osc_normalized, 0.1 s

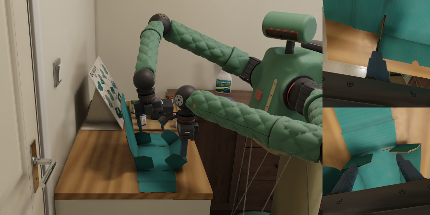R 694 52 85, -17 3 -99, -96 20 17, 80. L 632 280 78, 0 0 -100, -20 -98 0, 0. Camera 1033 1337 647, -27 -90 -33, -96 27 4

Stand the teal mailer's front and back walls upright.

[0.000, 0.000, 0.000, 0.000, 0.000, 0.000, -0.46, 0.032, -0.008, 0.000, 0.000, 0.000, 0.000, 1.00]
